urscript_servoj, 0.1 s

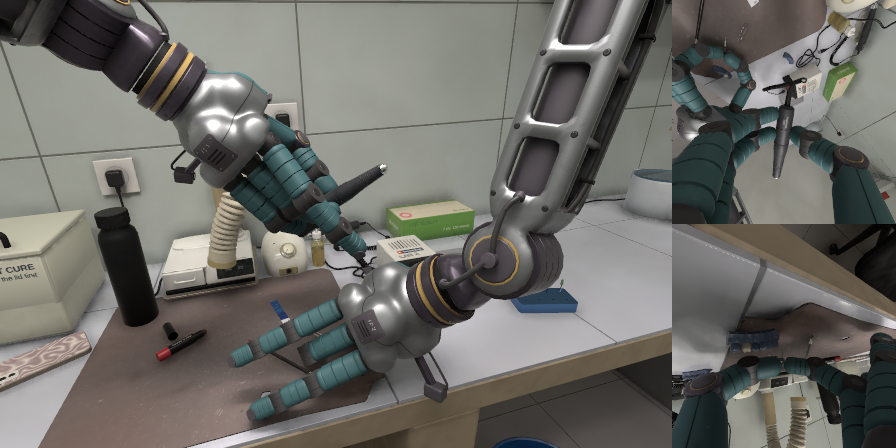R joints -7 73 -2 110 164 42 79, 723 131 785, 58 48 -66, -51 85 17, 3, tips 0 -19 208, 37 148 220, 0 12 210, -37 148 220. L joints 52 66 63 92 142 -45 -10, 768 105 1029, 15 -72 -67, 90 -19 40, 20, tips 0 23 232, 37 -20 234, 0 -25 234, -37 -124 232. Torso joints 185. Camera 245 223 1198, 90 -23 -38, -26 -96 -4
servoj([-0.1271, 1.2756, -0.0364, 1.9190, 2.8662, 0.7315, 1.3835]) # right
rq_move(252) # right
set_thumb([0.000, -0.019, 0.208]) # right
set_index([0.037, 0.148, 0.220]) # right
set_middle([0.000, 0.012, 0.210]) # right
set_ring([-0.037, 0.148, 0.220]) # right
servoj([0.9066, 1.1561, 1.0917, 1.6116, 2.4785, -0.7928, -0.1780]) # left
rq_move(230) # left
set_thumb([0.000, 0.023, 0.232]) # left
set_index([0.037, -0.020, 0.234]) # left
set_middle([0.000, -0.025, 0.234]) # left
set_ring([-0.037, -0.124, 0.232]) # left
set_torso([0.185])

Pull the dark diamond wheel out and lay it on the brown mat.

rq_move(239) # right
set_thumb([0.000, -0.026, 0.208]) # right
set_index([0.037, 0.152, 0.217]) # right
set_middle([0.000, 0.019, 0.210]) # right
set_ring([-0.037, 0.152, 0.217]) # right
servoj([0.9075, 1.1556, 1.0927, 1.6123, 2.4792, -0.7927, -0.1782]) # left
rq_move(249) # left
set_thumb([0.000, -0.001, 0.221]) # left
set_index([0.037, -0.004, 0.228]) # left
set_middle([0.000, 0.003, 0.222]) # left
set_ring([-0.037, -0.125, 0.232]) # left
